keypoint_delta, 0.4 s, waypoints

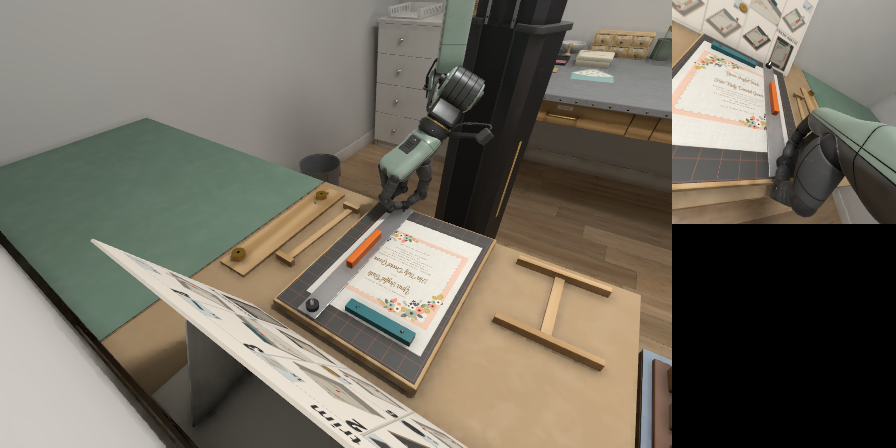R 135 439 612, 1 100 0, -92 1 -40, 7, tips 22 37 128, 24 72 130, 8 53 78, -13 50 69. Base. Camera 476, -2 62 78, 100 4 0

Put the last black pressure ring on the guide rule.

R500509500494500497506500503t500503499i500497499m500500500r500500500 B500500500
